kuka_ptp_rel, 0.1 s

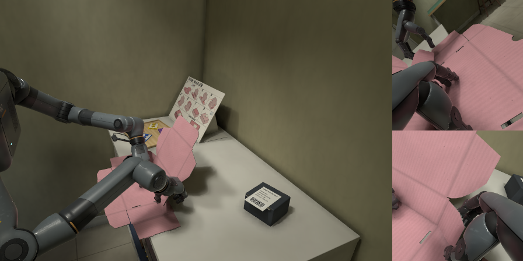R joints 11 39 -15 109 49 -65 23, 568 -206 55, -9 35 -93, 98 19 -3, 46, tips 17 16 123, 26 78 124, 6 78 125, -15 77 121. L joints 37 36 -48 98 75 -63 -40, 522 13 16, 2 -3 -100, -2 100 -3, 96, tips 17 13 122, 29 -106 124, 6 -107 125, -18 -107 121. Torso joints 631. Base. Camera 327 -946 681, 39 82 -42, 91 -41 3

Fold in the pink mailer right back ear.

R: PTP_REL {A1 -2.49, A2 -2.18, A3 -1.09, A4 2.66, A5 -6.79, A6 1.60, A7 4.51}
R: GRIP(45.4)
